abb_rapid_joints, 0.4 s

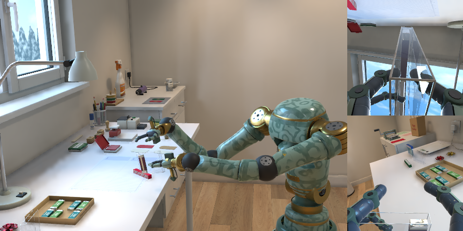R joints 47 30 17 94 65 -65 68, 560 -311 197, 91 40 -11, 38 -91 -14, 35, tips 0 -23 96, 0 23 97. L joints 80 -14 -65 45 -85 22 47, 548 -267 115, 38 -90 -19, 92 38 2, 8, tips 0 10 95, 0 -9 95. Torso joints 206. Camera 1321 1050 636, -54 -81 -22, -83 56 -3
T_ROB_R: MoveAbsJ [47.3,29.9,17.2,94.5,65.2,-65.3,68.3], vmax, fine, tool0;
T_ROB_R: g_MoveTo 35.5;
T_ROB_R: Set_thumb [0.0,-23.2,96.2];
T_ROB_R: Set_index [0.0,23.1,96.9];
T_ROB_L: MoveAbsJ [80.3,-14.4,-64.8,44.8,-84.5,21.6,47.2], vmax, fine, tool0;
T_ROB_L: g_MoveTo 7.8;
T_ROB_L: Set_thumb [0.0,9.6,95.1];
T_ROB_L: Set_index [0.0,-9.1,95.5];
Set_torso [206.5];

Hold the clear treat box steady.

T_ROB_R: MoveAbsJ [68.6,42.6,3.8,61.4,75.7,-85.2,37.6], vmax, fine, tool0;
T_ROB_R: g_MoveTo 23.9;
T_ROB_R: Set_thumb [0.0,-19.7,95.7];
T_ROB_R: Set_index [0.0,17.6,95.9];
T_ROB_L: MoveAbsJ [80.4,-13.9,-65.1,45.9,-85.1,21.6,43.2], vmax, fine, tool0;
T_ROB_L: g_MoveTo 0.0;
T_ROB_L: Set_thumb [0.0,-10.5,83.1];
T_ROB_L: Set_index [0.0,20.7,71.7];
